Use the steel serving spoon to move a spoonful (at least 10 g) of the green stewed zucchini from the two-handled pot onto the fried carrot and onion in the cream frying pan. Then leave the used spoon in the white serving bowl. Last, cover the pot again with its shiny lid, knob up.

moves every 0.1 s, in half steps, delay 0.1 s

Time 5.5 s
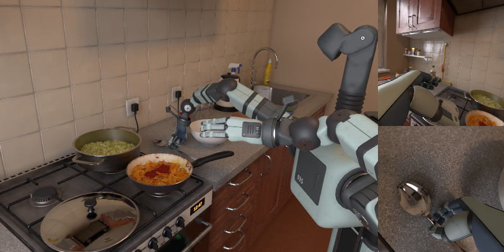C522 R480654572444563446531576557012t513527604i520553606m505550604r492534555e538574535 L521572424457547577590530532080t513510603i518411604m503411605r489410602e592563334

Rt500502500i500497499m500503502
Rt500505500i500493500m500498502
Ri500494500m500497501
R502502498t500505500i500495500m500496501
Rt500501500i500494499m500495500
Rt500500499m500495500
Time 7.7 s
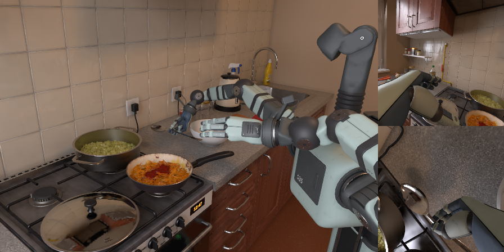C522 R480632573436519426502597523000t513533604i520545606m505544605r492535548e558580558 L521572424457547577590530532080t513510603i518411604m503411605r489410602e592563334

R503494496498500502500
hold
hold
hold
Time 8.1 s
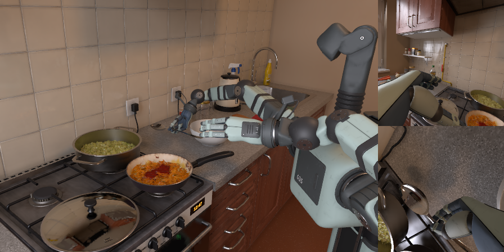C522 R480631572436516425501598521000t513533604i520545606m505544605r491536547e559580559 L521572424457547577590530532080t513510603i518411604m503411605r489410602e592563334

hold
R497494491498502500500
R489488482494508497500
R477478468487514492500
R467470454481518489500
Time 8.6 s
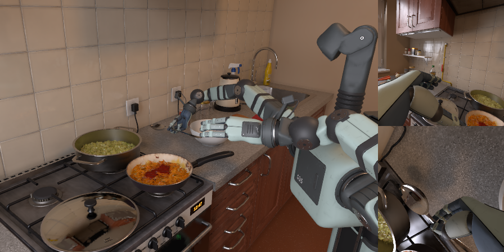C522 R479630571434515426502598519000t513533604i520545606m505544605r491536547e559579558 L521572424457547577590530532080t513510603i518411604m503411605r489410602e592563334

R460466447479522489500
R458464445477524488500
R456464445476526488500
R456464445476526488500
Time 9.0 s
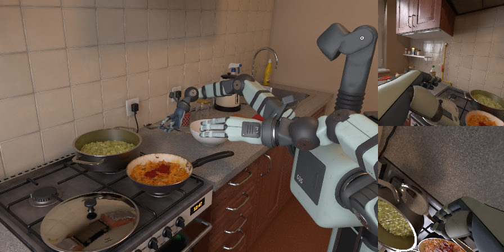C522 R470624561425511435512599502000t513533604i520545606m505544605r491536547e556573553 L521572424457547577590530532080t513510603i518411604m503411605r489410602e592563334

R456464445478524486500
R456466445478524486500
R456468443476524488500e498484488
R456470443476524488500e501488492
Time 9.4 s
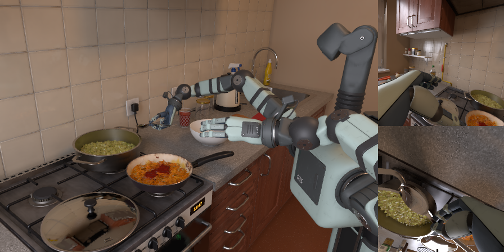C522 R460617550415509448521596482000t513533604i520545606m505544605r491536547e554568548 L521572424457547577590530532080t513510603i518411604m503411605r489410602e592563334

R458470443476524488500e497492491
R458472443477524488500e491496491
R456474443477524488500e487502490
R454478442476524486500e479510489
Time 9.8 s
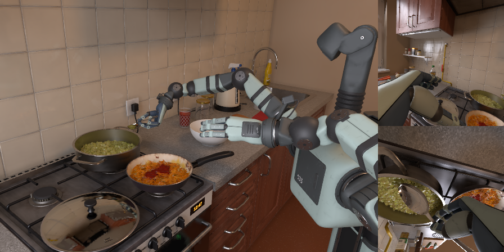C522 R450611539408508462524589461000t513533604i520545605m505544605r491536547e554566547 L521572424457547577590530532080t513510603i518411604m503411605r489410602e592563334

R454480444476524486500e476514486
R456478443476526486500e472512482
R456480443477526488500e468518483
R455480440477524488500e463524478
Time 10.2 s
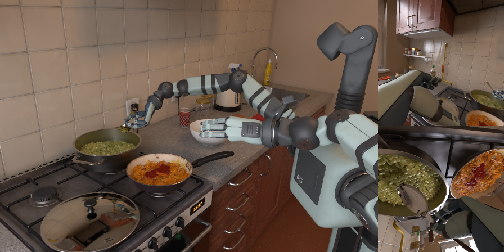C522 R439607528404513477524577441000t513533604i520545605m505544605r491536547e549568544 L521572424457547577590530532080t513510603i518411604m503411605r489410602e592563334

R454480442476524488500e458530473
R454480442476524488500e453532464
R456482445477522488500e452530454
R462482448479520489500e454526446
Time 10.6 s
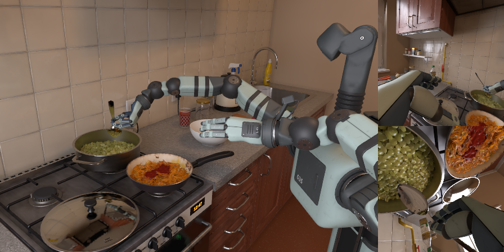C522 R428603516402520493518562423000t513533604i520544605m505544605r491536547e539575536 L521572424457547577590530532080t513510603i518411604m503411605r489410602e592563334

R472484459485516492500t499506498i498495498r500501499e463520452
R484490475488510496500
R496494489494506499500
hold
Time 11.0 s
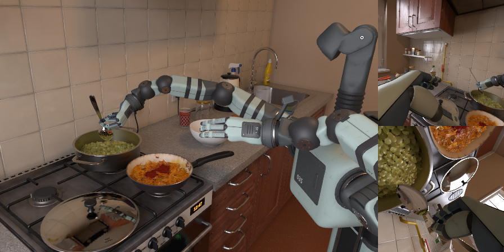C522 R422602509403525500513552416000t512533604i519544605m505544605r491537546e534577530 L521572424457547577590530532080t513510603i518411604m503411605r489410602e592563334

R504496499
hold
R502498498t500508497i500494497m500497498
R500504500498502500500t501509497
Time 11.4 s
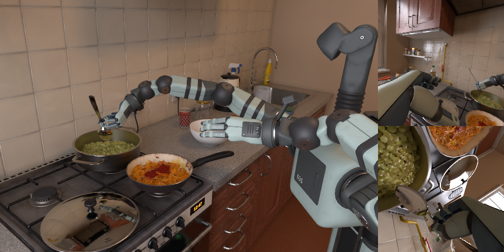C522 R422602509403525501513552415000t512533604i519544605m505544605r491537546e534577530 L521572424457547577590530532080t513510603i518411604m503411605r489410602e592563334

R500514500494504501500t501510497i499493498m500496498
R498528500488508502500
R494538501483512503500
R493542503481514503500
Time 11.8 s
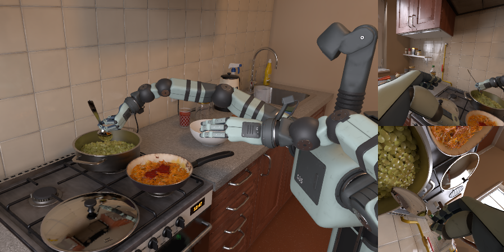C522 R421606509403525504508546412000t512533604i520543605m505544605r491537546e534582533 L521572424457547577590530532080t513510603i518411604m503411605r489410602e592563334

R494542501483512503500
R498538502488508502500
R499536504490506500500
R502532502494504501500e495536503
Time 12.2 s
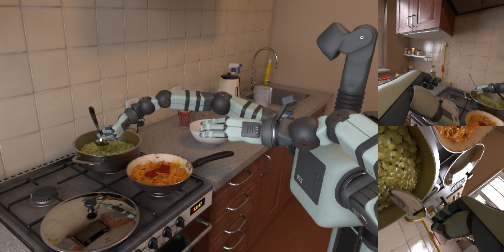C522 R419614510403524509501537407000t512533604i519543605m505544605r491537546e534589536 L521572424457547577590530532080t513510603i518411604m503411605r489410602e592563334

R504530503e496532501
R503528505504500501500e496524499
R503524507510500500500e495514495
R504520511516500498500e495504493
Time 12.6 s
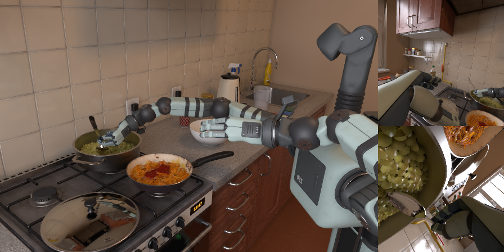C522 R419621511403524510499536407000t511533604i519542605m505545605r491537546e533595537 L521572424457547577590530532080t513510603i518411604m503411605r489410602e592563334

R504518513521500497500e492500487
R504514515525500498500t503510497i499496498m500494497e492500487
R503514517527500498500
R505514519527500496500
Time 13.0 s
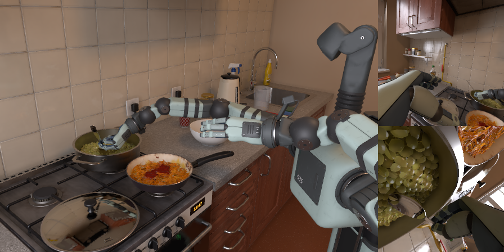C522 R419625514404523513500549413000t511533604i519542605m505545605r491537546e533595536 L521572424457547577590530532080t513510603i518411604m503411605r489410602e592563334

R505514517527500496500
R506514515527500496500
R505514517527502498500
R505514519527502498500t504510496i499495497
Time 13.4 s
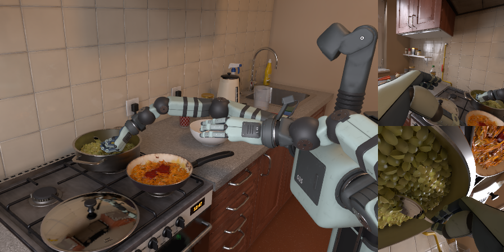C522 R420628517404523518502565424000t511533604i519543605m506545605r491537546e532593534 L521572424457547577590530532080t513510603i518411604m503411605r489410602e592563334

R505516521525500498500
R505512523523500497500
R505512523521500497500
R504508525516500498500t503508498i498494498
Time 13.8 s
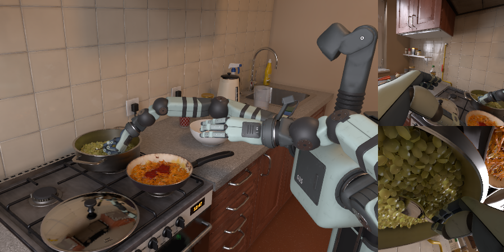C522 R420632522405521522503578437000t512534604i520543604m506544605r491537546e531592532 L521572424457547577590530532080t513510603i518411604m503411605r489410602e592563334

R506508527514500498500t503506498m499495497
R508508530514500498500t503504499i499495498m499496498
R508506530514500498500r500500501
R506504529514500500500m499497499
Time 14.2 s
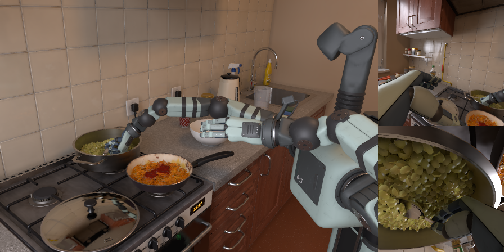C522 R421634527405520524504585447000t512533604i519543605m506544605r491537546e531592532 L521572424457547577590530532080t513510603i518411604m503411605r489410602e592563334

R506502527514500500500t503506498i499496499m499498499
R507500521516500498500
R505496517519502497500
R503492507523502497500
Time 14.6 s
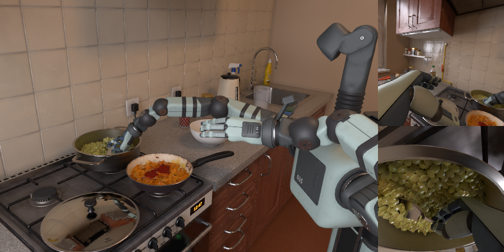C522 R422635533405518526505590457000t513533604i520543605m505543604r491537547e531591532 L521572424457547577590530532080t513510603i518411604m503411605r489410602e592563334

R502488498525500498500
R502484490527500498500
R502480490527500498500
R502478486529500496500t501506498i498493497
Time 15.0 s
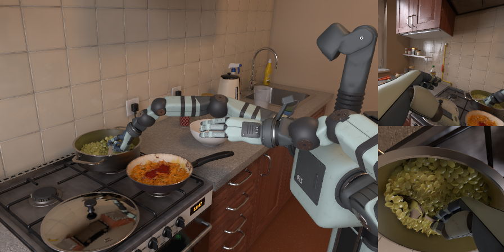C522 R422633534406515530507596473000t514534604i520544605m505542604r491537547e530589528 L521572424457547577590530532080t513510603i518411604m503411605r489410602e592563334

R502478484529500496500t500503499i499495498m500501500r500499500
R501474480527500498500t500504499r500499501
R501474480527500498500t500503499
R500474474527500498500t500505499m500499500
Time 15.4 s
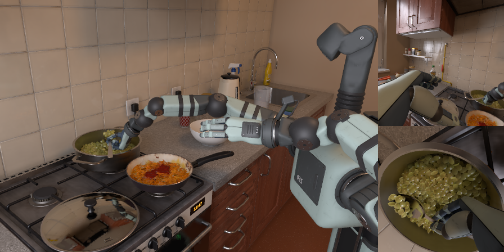C522 R421629531406511532509599493000t514533604i520544605m505542604r491536547e528586521 L521572424457547577590530532080t513510603i518411604m503411605r489410602e592563334

R500474472529502498500t500506498
R499474467527502498500t500508497i498494497m500498499
R501476470525500498500t501509497i498493497m500498499r500500499
R502482476519500497500t501509497
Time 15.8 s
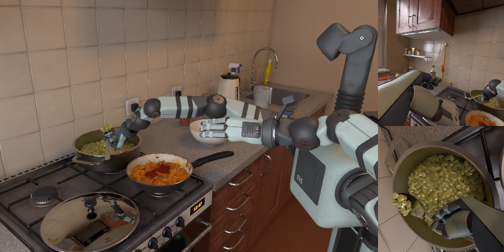C522 R420623525406506534511599512000t513534604i520544605m505542604r491536548e525584510 L521572424457547577590530532080t513510603i518411604m503411605r489410602e592563334

R502486486512500498500i498492497m500498499
Rr500501499
hold
R506500501
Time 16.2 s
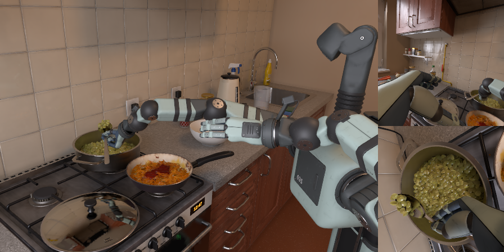C522 R420621521406505534513597522000t513534604i520544605m505541603r491536547e524585503 L521572424457547577590530532080t513510603i518411604m503411605r489410602e592563334

hold
hold
hold
hold
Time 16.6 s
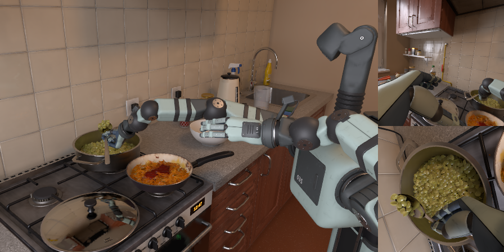C522 R420621521406505534513597522000t513534604i520544605m505541603r491537547e524585504 L521572424457547577590530532080t513510603i518411604m503411605r489410602e592563334

R506498503
hold
R506498503
hold
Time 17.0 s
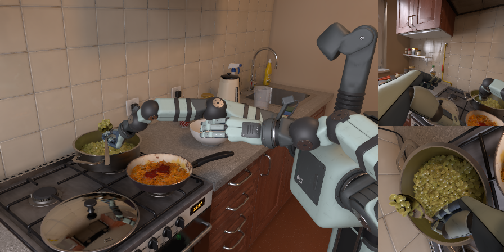C522 R420621521406505534513597522000t513534604i520544605m505541603r491537547e524585504 L521572424457547577590530532080t513510603i518411604m503411605r489410602e592563334

hold
hold
R506498499496500499500
R509498497490502500500
R511498496480502499500
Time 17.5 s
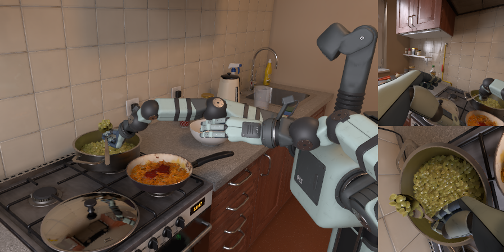C522 R420621521406505534513597521000t513534604i520544605m505541603r491537547e525584504 L521572424457547577590530532080t513510603i518411604m503411605r489410602e592563334

R511496494472502496500
R513494492466502495500
R514496490466502497500
R514498490466502497500
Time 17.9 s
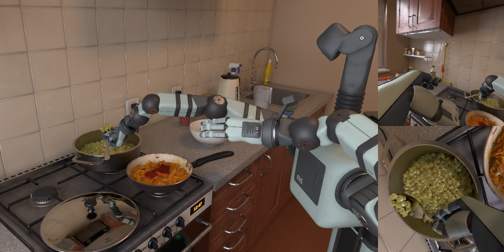C522 R422621520407514534516599502000t513534604i520544605m505541603r491537547e525583507 L521572424457547577590530532080t513510603i518411604m503411605r489410602e592563334

R514498490464502495500
R513496492464504495500
R513496492466504497500
R513498492466502497500
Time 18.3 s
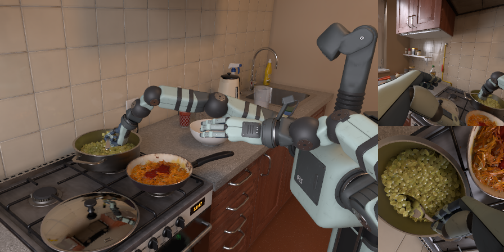C522 R424621518408525531518595477000t513534604i520544605m505541603r491537547e526582509 L521572424457547577590530532080t513510603i518411604m503411605r489410602e592563334

R513498492464502496500t500508498m500498499
R513500494466502495500
R513502496470502495500
R510508500476502496500
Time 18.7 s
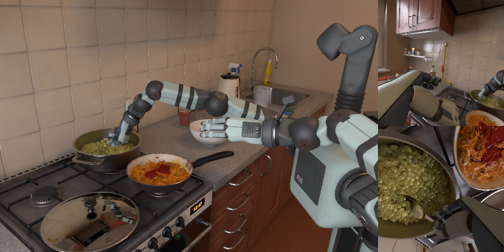C522 R426621516410535525520586453000t513534604i520544605m505541603r491537547e526582512 L521572424457547577590530532080t513510603i518411604m503411605r489410602e592563334

R507512507482502499500
R502518512490500500500
R499524518496500499500
R499528518
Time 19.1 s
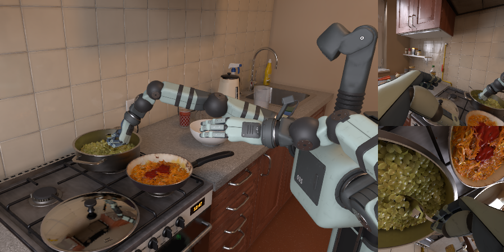C522 R426624517411540521521579442000t513534605i520544605m505541603r491537547e526584515 L521572424457547577590530532080t513510603i518411604m503411605r489410602e592563334

R497528518
R496526524504500503500
R496524524508500503500t501509496i498492497
R498520526512500504500
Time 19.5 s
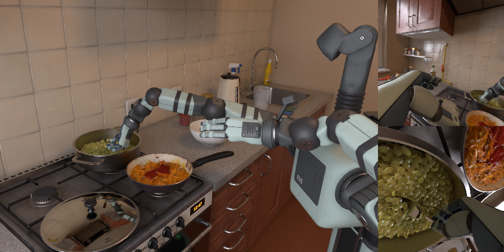C522 R424631522410539522521579443000t512534605i520543605m505541603r491537547e525589513 L521572424457547577590530532080t513510603i518411604m503411605r489410602e592563334

R498516524514500502500t502509497i499495498
R496514526514502502500t502507498i499496499m500499500
R494510523512502504500
R496510524512500504500
